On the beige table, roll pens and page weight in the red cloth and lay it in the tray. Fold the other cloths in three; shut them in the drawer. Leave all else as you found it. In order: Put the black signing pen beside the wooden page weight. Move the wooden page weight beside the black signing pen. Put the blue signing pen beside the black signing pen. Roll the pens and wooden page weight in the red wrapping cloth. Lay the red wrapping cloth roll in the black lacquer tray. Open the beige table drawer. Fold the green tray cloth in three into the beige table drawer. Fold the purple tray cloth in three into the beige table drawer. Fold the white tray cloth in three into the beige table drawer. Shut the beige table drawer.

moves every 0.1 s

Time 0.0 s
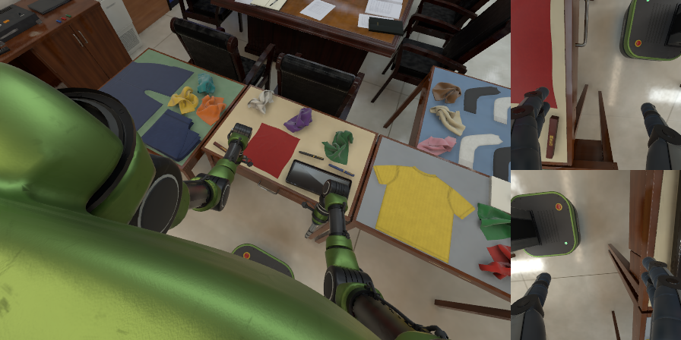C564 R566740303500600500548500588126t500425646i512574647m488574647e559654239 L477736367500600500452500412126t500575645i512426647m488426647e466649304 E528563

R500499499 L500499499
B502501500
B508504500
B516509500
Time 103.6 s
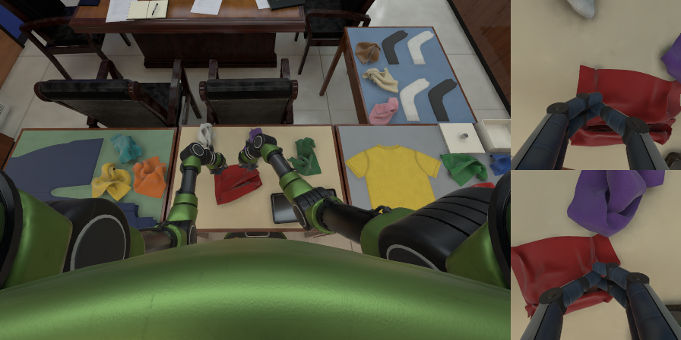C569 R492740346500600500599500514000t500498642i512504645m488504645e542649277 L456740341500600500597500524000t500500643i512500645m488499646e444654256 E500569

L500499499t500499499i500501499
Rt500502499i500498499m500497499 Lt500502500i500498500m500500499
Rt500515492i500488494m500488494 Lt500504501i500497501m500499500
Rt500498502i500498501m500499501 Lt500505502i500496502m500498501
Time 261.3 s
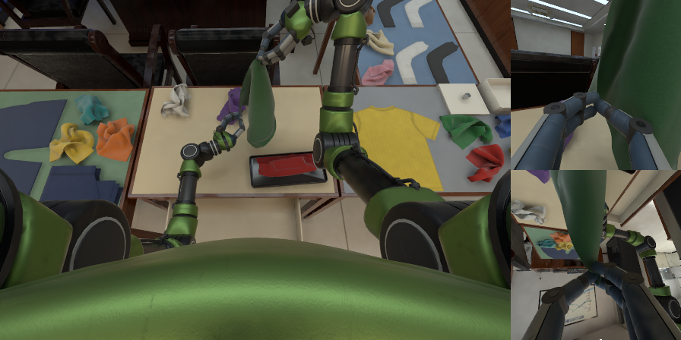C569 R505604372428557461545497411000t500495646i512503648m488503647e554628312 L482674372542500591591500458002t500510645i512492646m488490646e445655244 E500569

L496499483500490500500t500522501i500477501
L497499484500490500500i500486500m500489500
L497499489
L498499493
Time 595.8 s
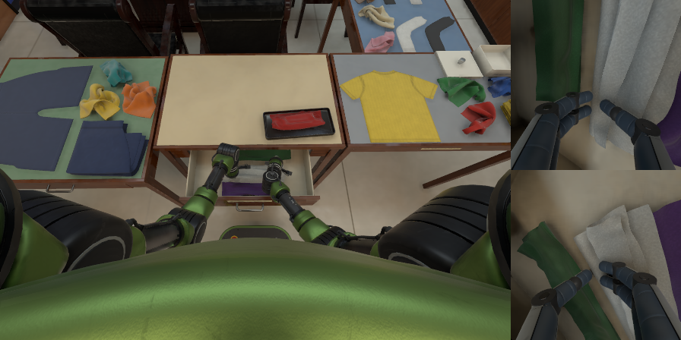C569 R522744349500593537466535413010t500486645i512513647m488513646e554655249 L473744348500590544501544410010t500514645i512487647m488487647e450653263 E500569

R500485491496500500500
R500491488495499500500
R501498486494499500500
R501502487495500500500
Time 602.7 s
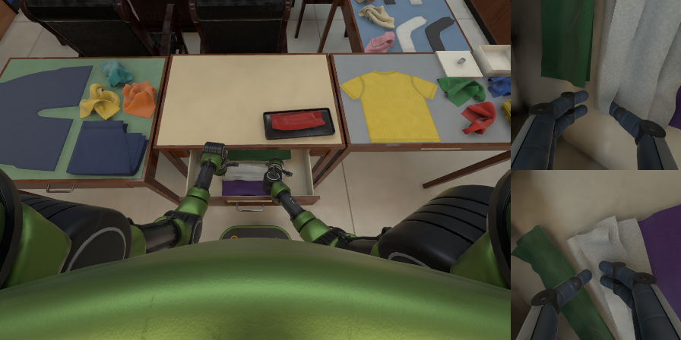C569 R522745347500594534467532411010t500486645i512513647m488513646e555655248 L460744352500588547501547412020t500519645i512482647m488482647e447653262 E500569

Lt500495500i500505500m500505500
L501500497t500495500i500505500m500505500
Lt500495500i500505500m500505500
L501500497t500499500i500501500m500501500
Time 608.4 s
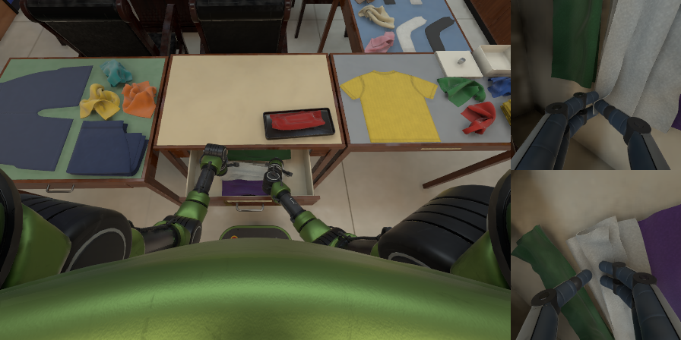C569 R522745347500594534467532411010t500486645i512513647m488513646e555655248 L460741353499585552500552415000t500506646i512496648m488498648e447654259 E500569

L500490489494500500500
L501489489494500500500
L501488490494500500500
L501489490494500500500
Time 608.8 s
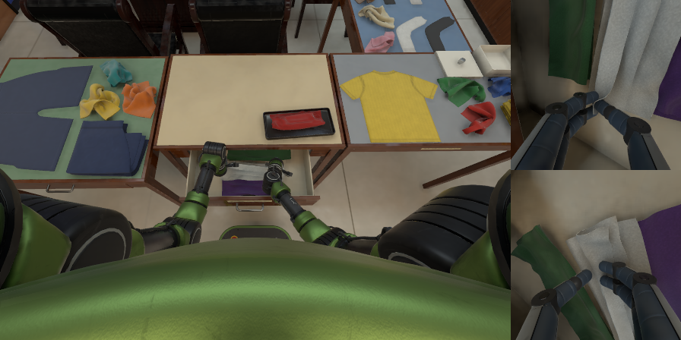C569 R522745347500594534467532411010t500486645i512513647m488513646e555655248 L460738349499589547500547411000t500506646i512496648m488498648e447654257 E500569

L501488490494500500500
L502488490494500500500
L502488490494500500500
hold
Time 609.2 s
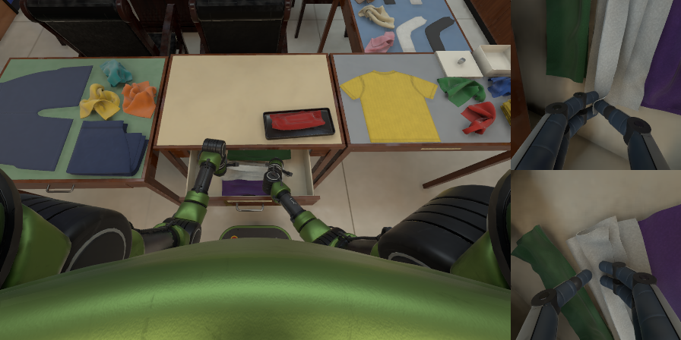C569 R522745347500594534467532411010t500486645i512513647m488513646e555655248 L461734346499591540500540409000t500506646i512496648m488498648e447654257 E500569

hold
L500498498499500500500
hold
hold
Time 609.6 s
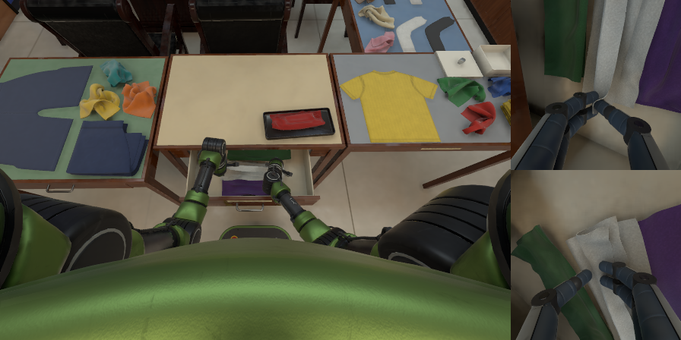C569 R522745347500594534467532411010t500486645i512513647m488513646e555655248 L461733345499592538500538408000t500506646i512495648m488497648e447654257 E500569

hold
R500494498t500497500i500503500m500503500 L500497498
R499489497499499500500 L501495497
R498485495499498499500m500503500 L502493496
R496484494499497499500t500496500i500504500m500504500 L502492496
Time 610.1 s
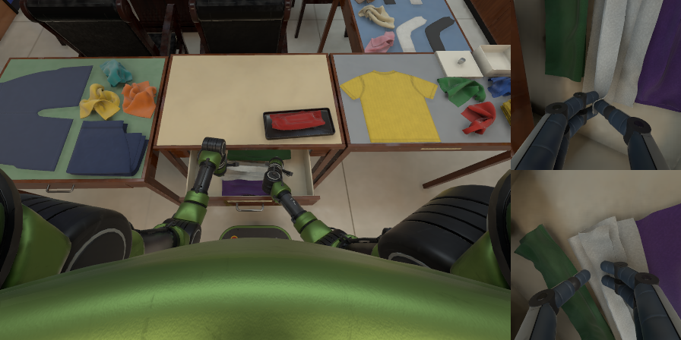C569 R522743346500594533467531411015t500483645i512515647m488515646e556655246 L461732344499592538500538408000t500506646i512495648m488497648e446654256 E500569

R492485494498496499500t500494500i500507500m500507500 L502491497
R489487493498496499500i500506500 L501491497
R485489492498496499500 L501491497
R483489490498496499500 L501491496
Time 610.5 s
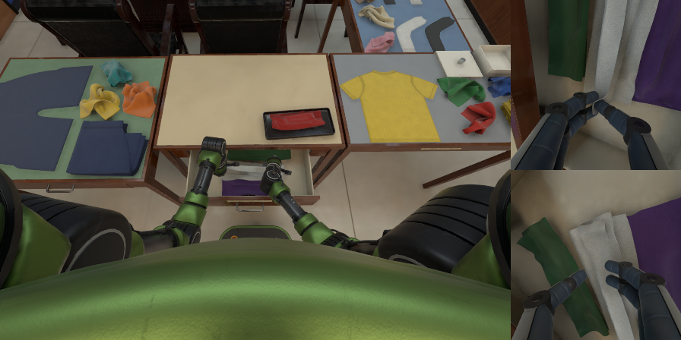C569 R519738344500595531472530409027t500478645i512521647m488521647e557655245 L462729343499592538500538408000t500506646i512495648m488497648e446654255 E500569

R482489490498496499500t500499500 L501491496
R483490490498496499500 L501491496
R488493493
R493496496
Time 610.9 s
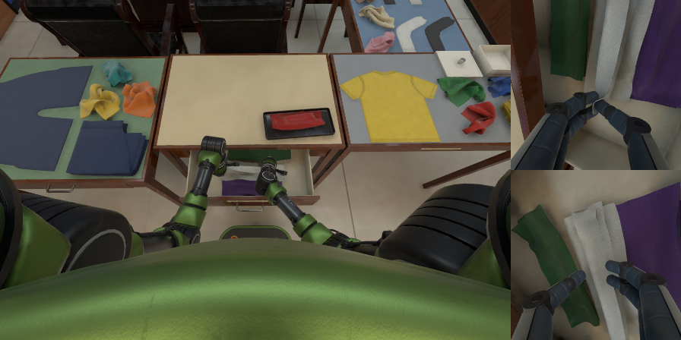C569 R513735341500596529476528407028t500477645i512522647m488522647e557655244 L462727342499592538500538408000t500506646i512496648m488497648e446654254 E500569

hold
hold
hold
R492500497500499500500t500497500i500503500m500503500
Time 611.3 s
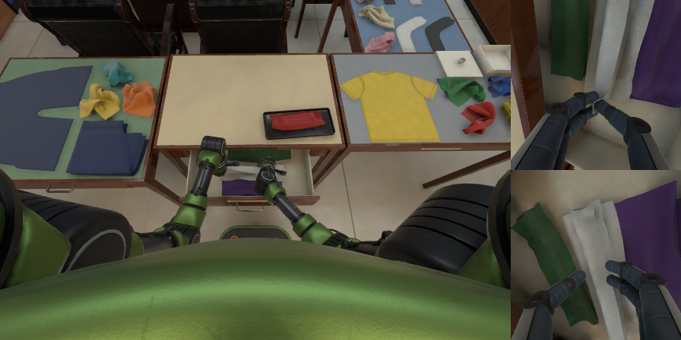C569 R513735341500596529476528407028t500477645i512522647m488522647e557655244 L462727342499592538500538408000t500506646i512495648m488497648e446654253 E500569

R485500495499498499500
R479501493499497499500
R477501493499496499500
R477501492499496499500
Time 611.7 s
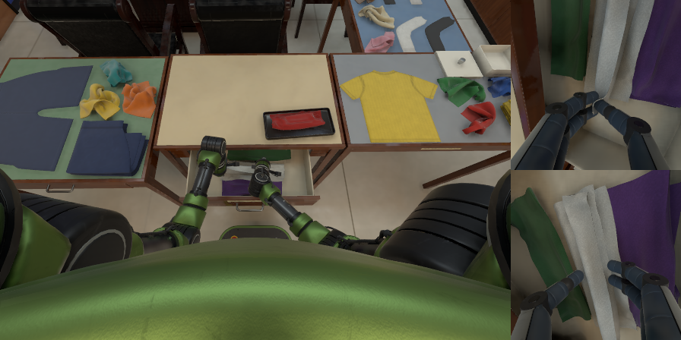C569 R506735339500596528480527406034t500474645i512525647m488525647e556655246 L462727342499592538500538408000t500506646i512496648m488497648e446654253 E500569

R478501493499496499500
R484501494
hold
hold
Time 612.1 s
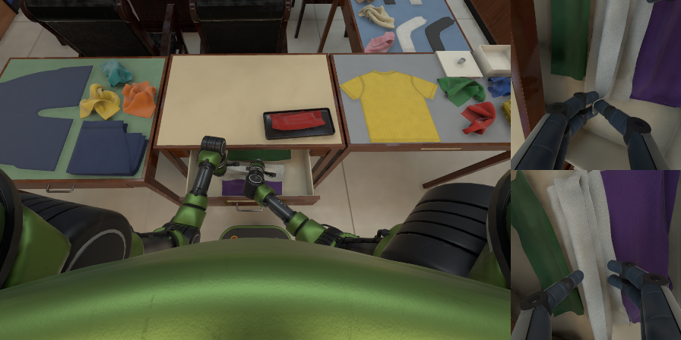C569 R501736337500596527483527405034t500474645i512525647m488525647e554655248 L462727342499592538500538408000t500506646i512495648m488497648e446654253 E500569

hold
hold
R495503501501499500500i500499500
R490507502502498499500t500504499i500496499m500497499
R487510502503497499500t500502500i500498500m500498500
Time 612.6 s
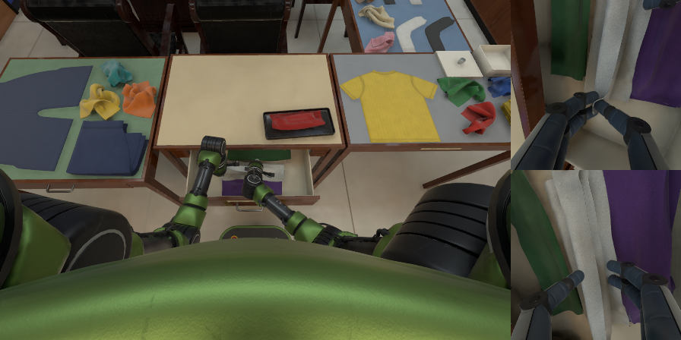C569 R499737338500596528484528405031t500476645i512523646m488524646e553655249 L462727342499592538500538408000t500506646i512495648m488497648e446654254 E500569

R487511503503497499500t500504499i500497499m500497499
R490511504503497499500t500501500i500499500m500499500
R492509506503498500500t500503499i500497499m500497499
R495507507503498500500t500500501i500500501m500500501
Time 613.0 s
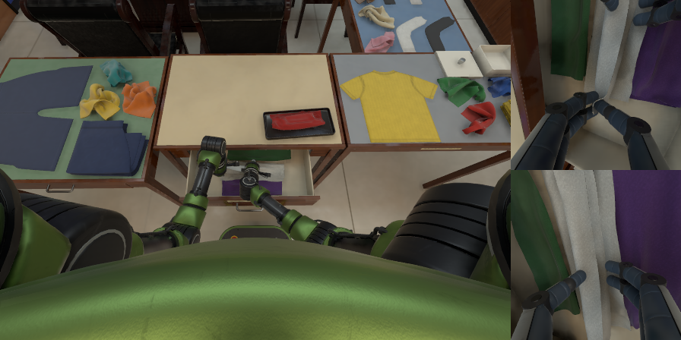C569 R496741340500595532487531406026t500478644i512521646m488521646e550654252 L462727342499592538500538408000t500506646i512496648m488497648e446654253 E500569

R497505508503499500500t500503500i500498500m500498500
R499503509503499500500t500499501i500501501m500501501
R500502510503499500500i500501500
R500501511
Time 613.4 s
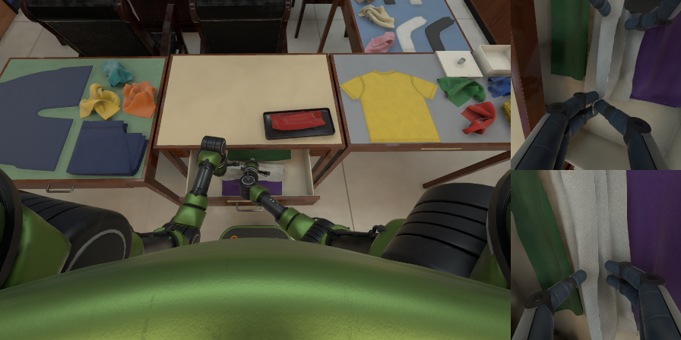C569 R495742343500594535488534407027t500478645i512521647m488522647e548654254 L462727342499592538500538408000t500506646i512495648m488497648e446654253 E500569

R500500511502499499500
R500499512502499499500t500499500
R500499511502499499500
R500499508502499500500
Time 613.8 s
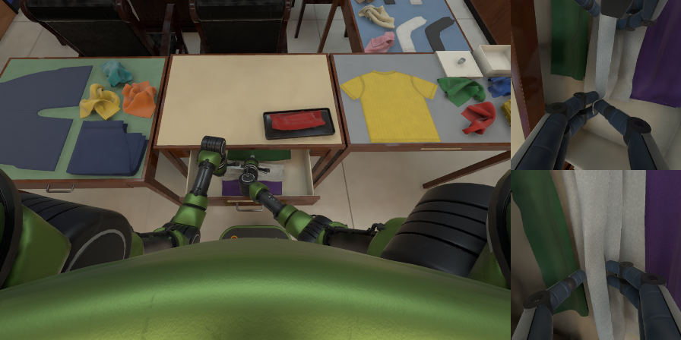C569 R495742347500593536490536407028t500477646i512522647m488522647e546654256 L462727342499592538500538408000t500506646i512495648m488497648e446654253 E500569

hold
hold
hold
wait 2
R500500498 L500497498
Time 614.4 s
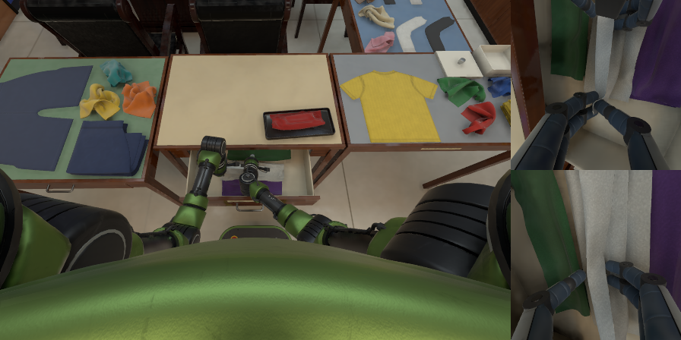C569 R495742348500593537490537408028t500477646i512522647m488522647e546654257 L462727342499592538500538408000t500506646i512495648m488497648e446654253 E500569

R499501497 L500494497
R499502496501500500500 L500492495
R499502496 L501492495
R499502496 L501492495
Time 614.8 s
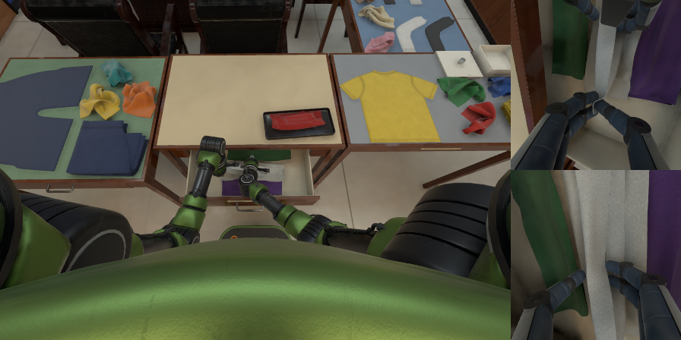C569 R495743347500593538490538408028t500477646i512522647m488522647e546654257 L462724341499592538500538408000t500506646i512495648m488497648e446655252 E500569

R499501496501500500500 L501492496
R499501500502500500500 L500494497
R499500505
R499499509502500500500 L500499498
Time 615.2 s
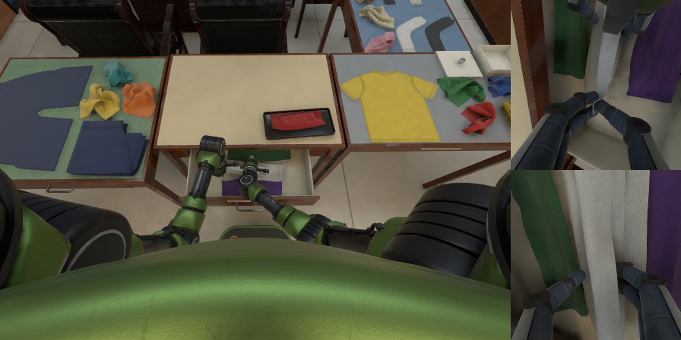C569 R494743347500592539490539408028t500477646i512522647m488522647e545654257 L462723340499592538500538408000t500506646i512496648m488497648e446655251 E500569

R500499510
R500499507
hold
hold
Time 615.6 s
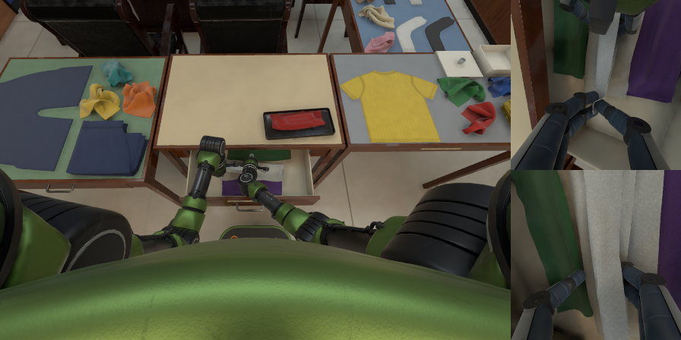C569 R494743350500592540490540409028t500477646i512522647m488522647e544653259 L462723340499592538500538408000t500506646i512495648m488497648e446655251 E500569

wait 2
R506499499
R513498499
R518498498
R520498498
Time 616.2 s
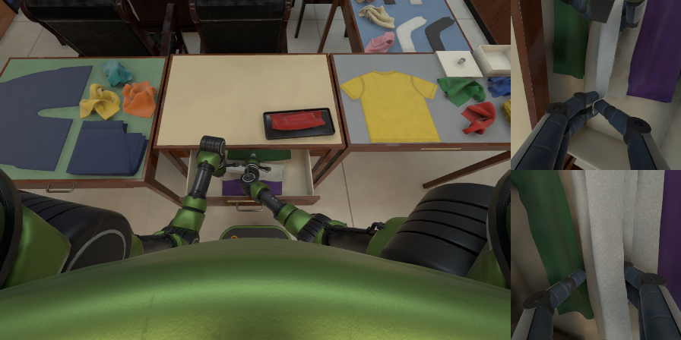C569 R498743349500592540490540409028t500477646i512522647m488522647e546654257 L462723340499592538500538408000t500506646i512496648m488497648e446655251 E500569

R520498498
R520499499
R520499499
R520499499
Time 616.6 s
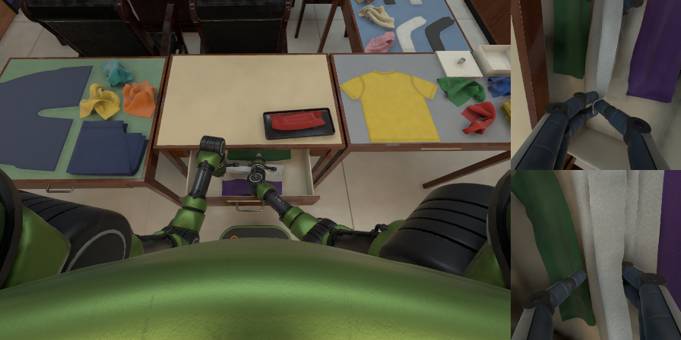C569 R504742349500592540490540409028t500477646i512522647m488522647e550654254 L462723340499592538500538408000t500506646i512496648m488497648e446655251 E500569

R520499498
R520499499499500500500
R520499498
R520499499
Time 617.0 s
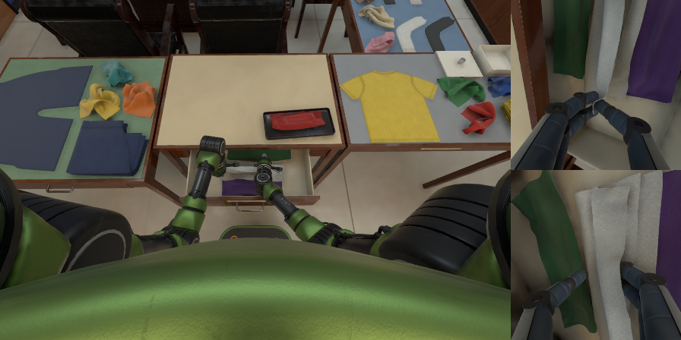C569 R510742349500592539490539408028t500477646i512522647m488522647e553655251 L462723340499592538500538408000t500506646i512496648m488497648e446655251 E500569

R520499499
R519499498
R513499499
hold
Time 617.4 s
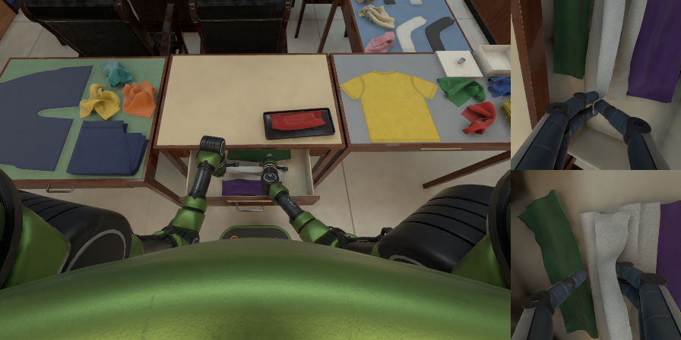C569 R516742349500592539490539408028t500477646i512522647m488522647e555655248 L462723340499592538500538408000t500506646i512495648m488497648e446655251 E500569

R503500499
hold
hold
hold
R505499499t500502500i500499500m500498500
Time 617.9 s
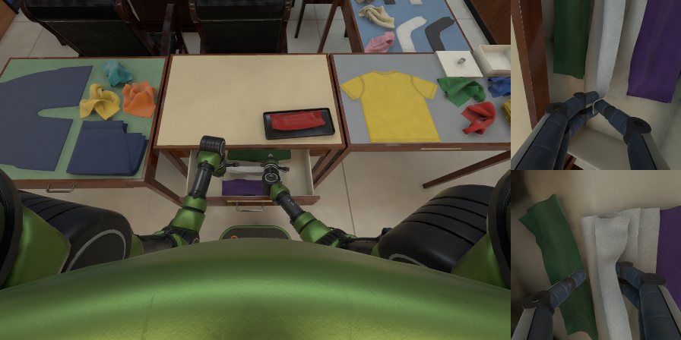C569 R517742349500592539490539408028t500477646i512522647m488522647e555655247 L462723340499592538500538408000t500506646i512496648m488497648e446655251 E500569

R510499499t500506498i500495499m500495499
R515500499t500502499i500498499m500498499
R516500499t500506498i500495498m500495498
R517500499t500498501i500501500m500501500
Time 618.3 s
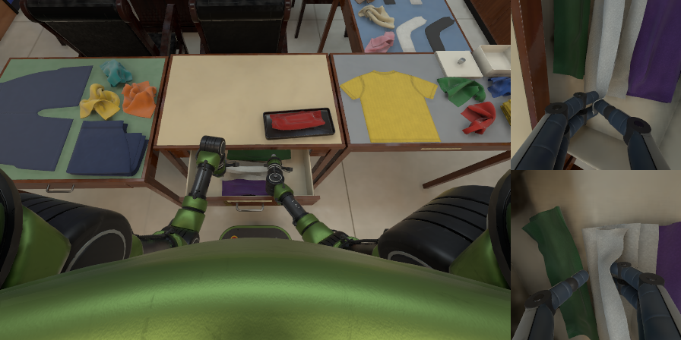C569 R521743349500592539490539408019t500482644i512518645m488518645e556655246 L462723340499592538500538408000t500506646i512495648m488497648e446655251 E500569

R516500499i500502501
R517500499
R515500499i500501501m500501501
R511500500
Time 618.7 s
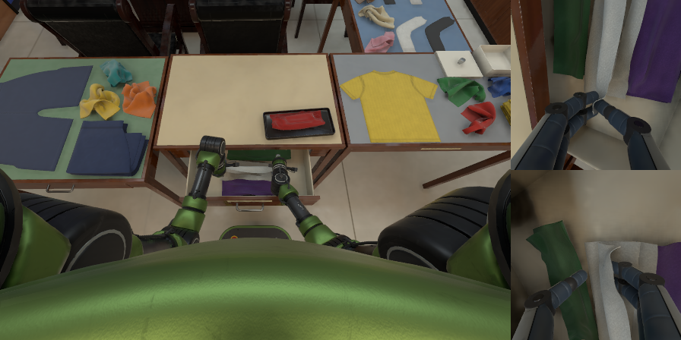C569 R527743348500592539490539408024t500479645i512520647m488520646e557655243 L462723340499592538500538408000t500506646i512495648m488497648e446655251 E500569

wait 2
R501499499
hold
R500499499
hold
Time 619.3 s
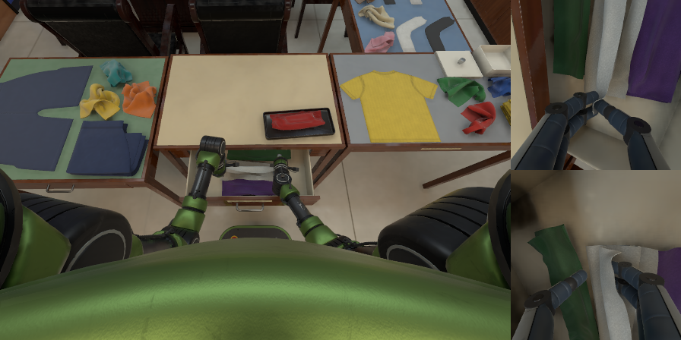C569 R528743349500592539490539408024t500479645i512520647m488520647e557655243 L462723340499592538500538408000t500506646i512495648m488497648e446655251 E500569

hold
hold
Ri500499500m500499500
R500500498t500504500i500495500m500495500
R500500497i500495500m500495500
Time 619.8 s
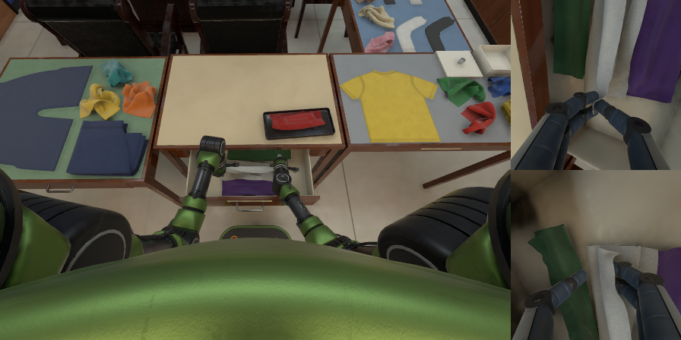C569 R528743349500592539490539408022t500480645i512519647m488519647e557655243 L462723340499592538500538408000t500506646i512495648m488497648e446655251 E500569

R500500496t500505500i500495500m500495500
R500500496t500505500i500495500m500495500
R500500496t500504500i500495500m500495500
R500500496t500505500i500496500
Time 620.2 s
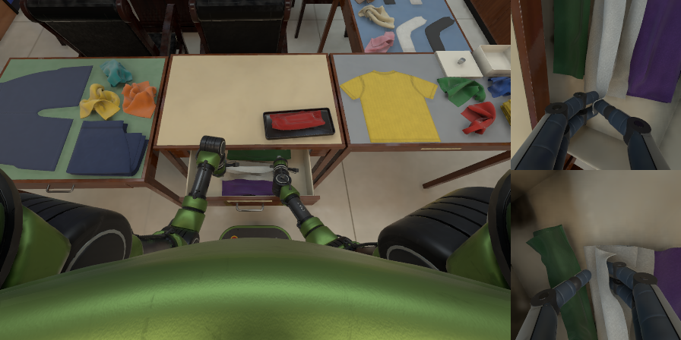C569 R528743348500592539490539408010t500486645i512513647m488512647e557655242 L462723340499592538500538408000t500506646i512495648m488497648e445655251 E500569

R499500495t500503499i500497499m500497499
Rt500502500i500499500m500499500
R500500497t500503499i500497499m500496499
Rt500500501i500499500m500499500
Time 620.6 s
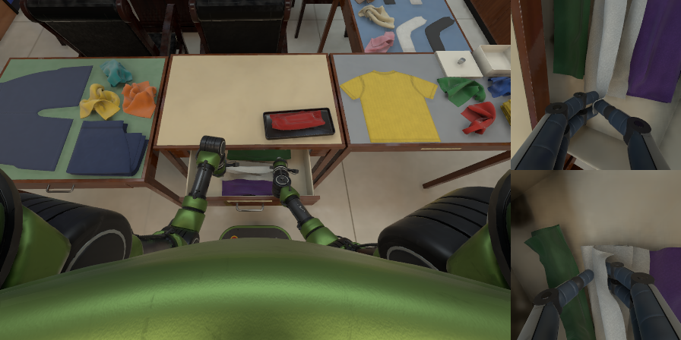C569 R527743346500592539490539408004t500489645i512510646m488510646e558654242 L462723340499592538500538408000t500506646i512495648m488497648e445655251 E500569

Rm500501500
R500500499t500503501i500496501m500496501
Rt500505500m500496500
R500500498t500506500i500495500m500495500
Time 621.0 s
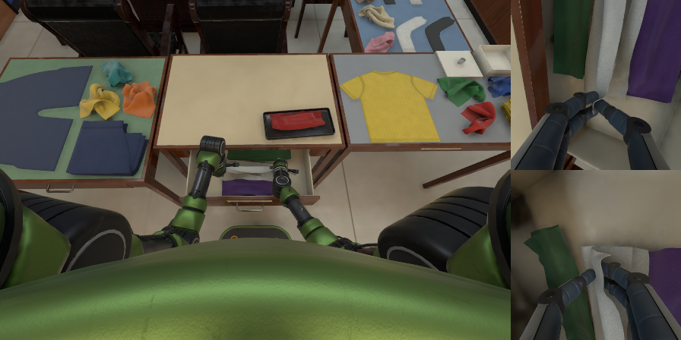C569 R527743346500592539490539408000t500492646i512506647m488506647e558654241 L462723340499592538500538408000t500506646i512495648m488497648e445655251 E500569

Rt500506500i500494500m500494500
Rt500506500i500494500
Rt500505498i500495498m500496498
Rt500512494i500490495m500490495
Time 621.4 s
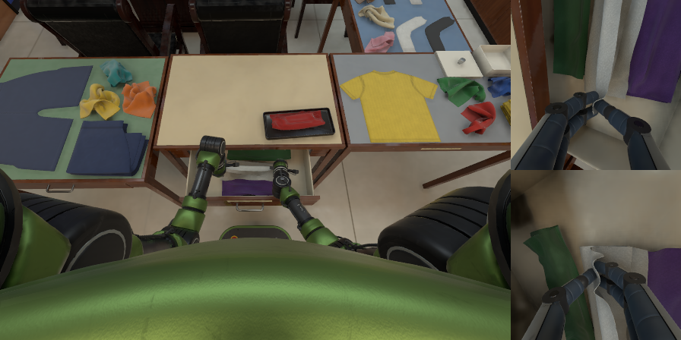C569 R527743346500592539490539408000t500494647i512505648m488505648e558654241 L462723340499592538500538408000t500506646i512495648m488497648e445655251 E500569

Rt500517491i500486493m500486493
Rt500517492i500485494
Ri500486494
R500499498
hold
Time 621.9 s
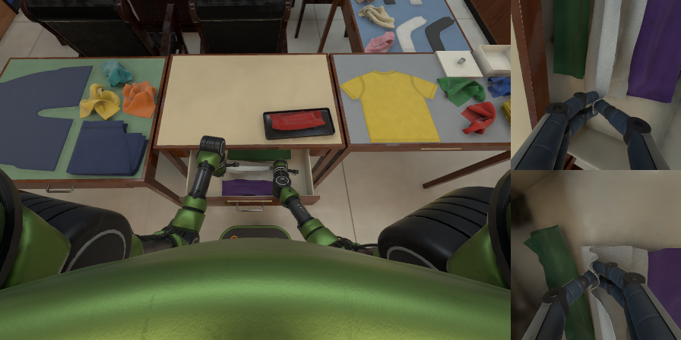C569 R528743346500592539490539408000t500495646i512504648m488505647e558654241 L462723340499592538500538408000t500506646i512495648m488497648e446655251 E500569

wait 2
R500500500
R500497499
R500493497499501500500 L499500499
R501489495499502501500 L498500499
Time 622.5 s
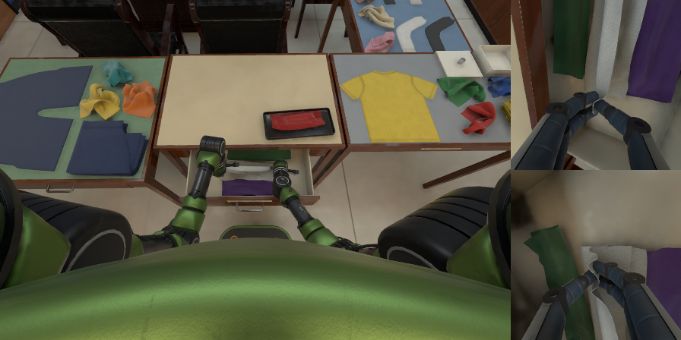C569 R528743345500592539490539408000t500495646i512504648m488505647e558654241 L462723340499592538500538408000t500506646i512495648m488497648e446655251 E500569

R501486495499502501500 L498500498
R502485494499502501500 L498500498
R501485494499502501500 L498500498
R500484494 L498500498
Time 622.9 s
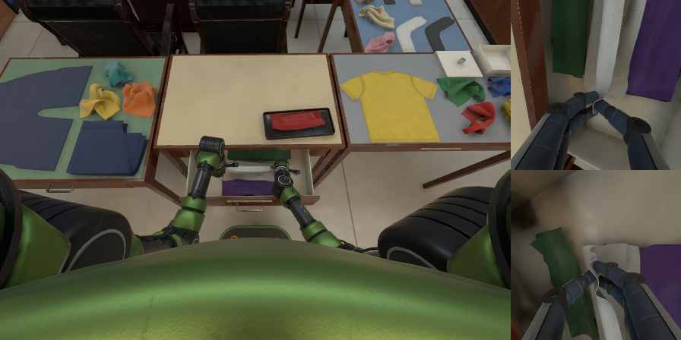C569 R528738344500593538487537408000t500495646i512504648m488505647e560654238 L461723340499592538500538408000t500506646i512495648m488497648e445655251 E500569

R500483494499502500500 L498500498
R500482493498502500500 L497500498
R499481492 L497500498
R499481492498501501500 L497500498
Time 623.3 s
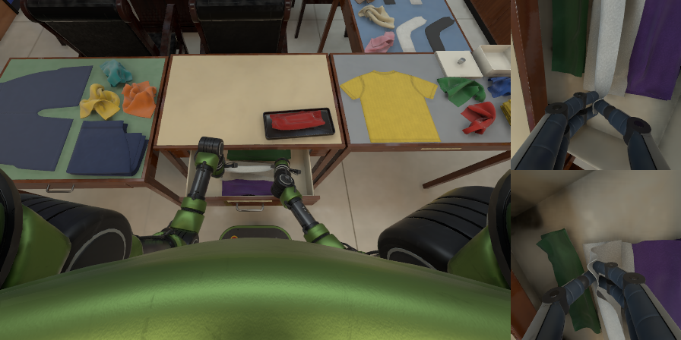C569 R528732342500593536485536408000t500495646i512504648m488505647e562654235 L460723339499592538500538408000t500506646i512495648m488497648e445655250 E500569

R499481492 L498499498
R499481492499501501500 L498499498
R498480492499502500500 L498499498
R499484493 L498499498
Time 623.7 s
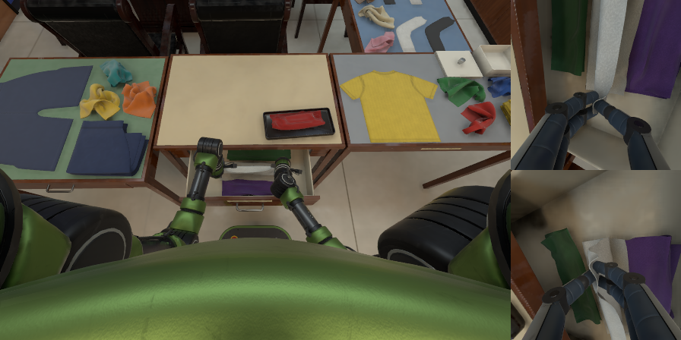C569 R527726339500594535484534407000t500495646i512504648m488505647e564653232 L460723339499592538500538408000t500506646i512495648m488497648e445655250 E500569

R499490495499501500500
hold
R500498499
hold
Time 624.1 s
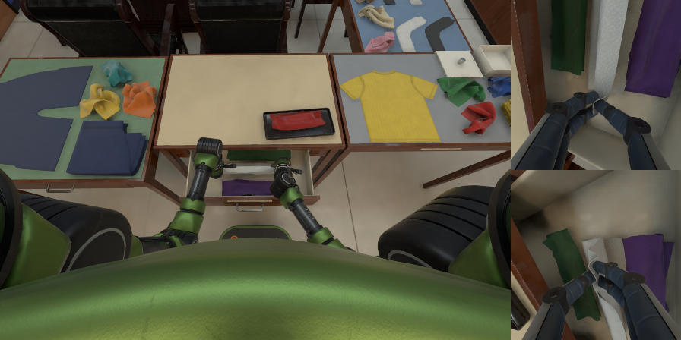C569 R527724338500594534483533407000t500495646i512504648m488505647e564653231 L459723339499592538500538408000t500506646i512495648m488497648e445655249 E500569

hold
hold
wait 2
R501499499498501500500 L499499499499500500500
R501499500496501501500 L498499499498500500500
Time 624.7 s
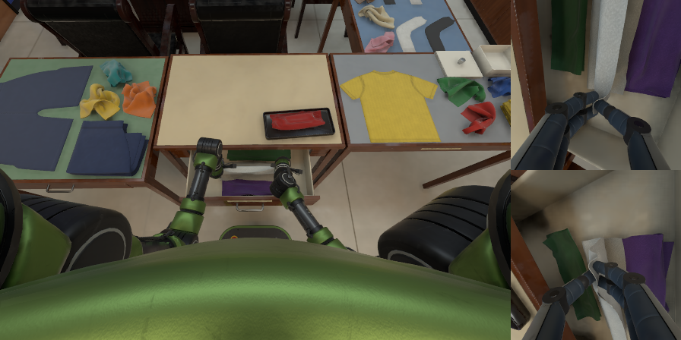C569 R527724338500594533483533407000t500495646i512504648m488505647e564653231 L459723339499592538500538408000t500506646i512495648m488497648e445655249 E500569

R502498501495501501500 L497499500497500500500
R502498501494502501500 L497499500497500500500
R503498500494502500500 L497498500497500500500
R503498500494502500500 L498498499497500500500
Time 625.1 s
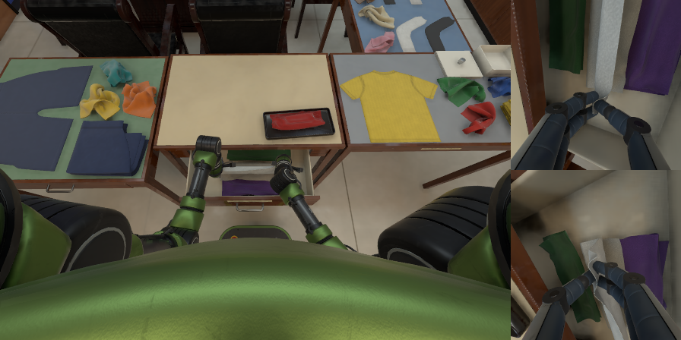C569 R528724339500596527481527406000t500495646i512504648m488505647e563653232 L458723339499594535500535406000t500506646i512495648m488497648e445655251 E500569

hold
hold
hold
hold
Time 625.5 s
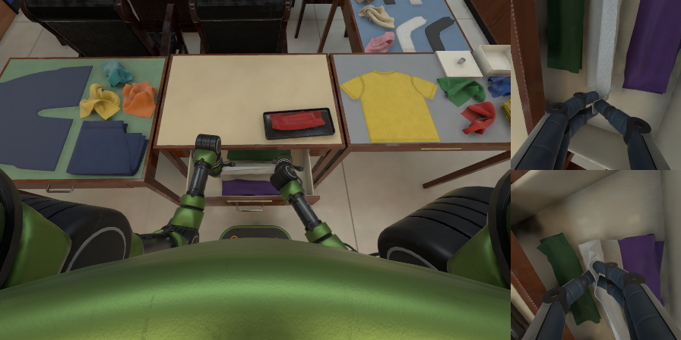C569 R528723339500597524480524405000t500495646i512504648m488505647e562653233 L458723339499594533500533406000t500506646i512496648m488498648e445655252 E500569

R501502495499501500500 L499502495500494498500
R501504492499502500500 L499504491499489496500
R501506489499503501500 L500506488499484495500
R501506488499503501500 L500507488499483494500
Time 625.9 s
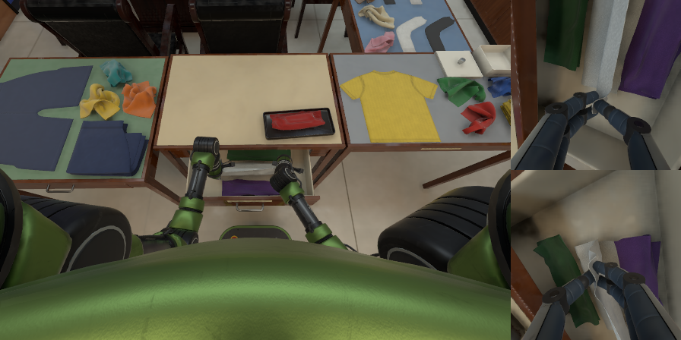C569 R529725337500597523478522405000t500495646i512504648m488505647e563653233 L458724336499595532513532406000t500506646i512495648m488498648e445655250 E500569

R501506489498503501500 L500507489498484495500
R501507491498502500500 L499507491498485495500
R500507493498501500500 L500507492498486495500
R500507493498501500500 L500508492498486495500
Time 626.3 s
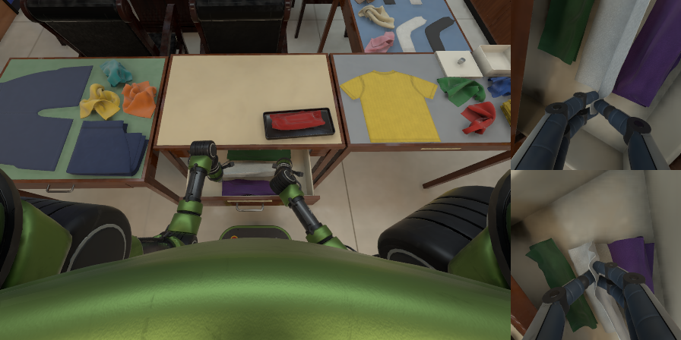C569 R529727334500598521476520405000t500495646i512504648m488505647e563653232 L458727334499595530531529409000t500506646i512496647m488498648e445655248 E500569

R500506493498501500500 L500507493498487496500
R500506493498501500500 L500507493499487496500
L500504495499491497500
hold
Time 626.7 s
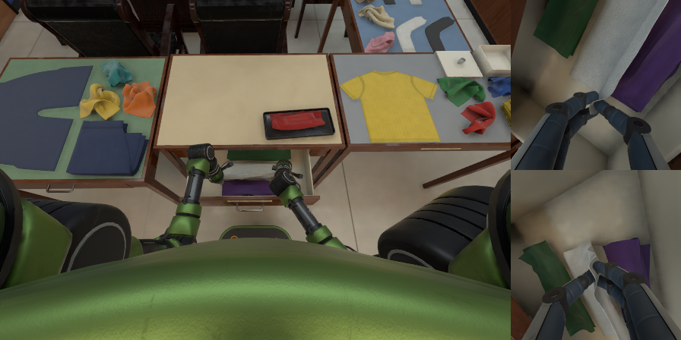C569 R529729332500598519475518405000t500495646i512504648m488505647e564653232 L458729332499596528544526414000t500506646i512496647m488498647e445655247 E500569

hold
hold
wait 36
R501501502 L499501502
R501502506 L499503505
